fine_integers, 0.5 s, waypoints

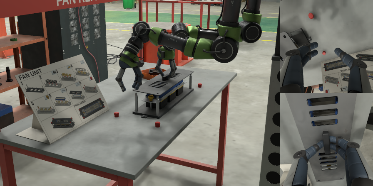R 455 0 137, -1 0 -100, -100 -1 1, 9, tips 0 -13 144, 12 14 146, -12 13 146. L 470 345 177, 0 0 -100, 42 91 0, 43, tips 0 31 145, 12 -30 147, -12 -30 147. Base. Camera -261 1616 647, 45 -83 -32, -88 -47 -1
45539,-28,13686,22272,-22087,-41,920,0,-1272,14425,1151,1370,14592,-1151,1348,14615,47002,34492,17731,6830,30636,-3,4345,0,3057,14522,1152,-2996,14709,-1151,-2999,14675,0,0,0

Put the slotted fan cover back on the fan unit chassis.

45588,104,12416,21950,-21958,-336,0,0,1828,12625,1152,-1236,13279,-1152,-1352,13115,46975,34497,17738,6828,30625,-2,4388,0,3107,14522,1152,-3014,14707,-1152,-2962,14594,19,-1,-1
